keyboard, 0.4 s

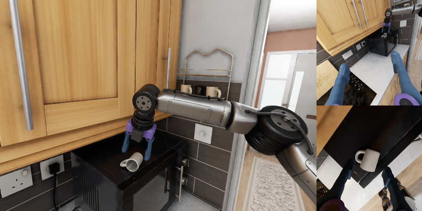R -64 258 464, -18 94 29, 96 23 -16, 67. L -199 118 -244, -12 19 97, 99 0 13, 100. Camera 332, 1 20 98, 100 -5 0

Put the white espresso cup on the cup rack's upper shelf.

R> f3 w1 e1 x3
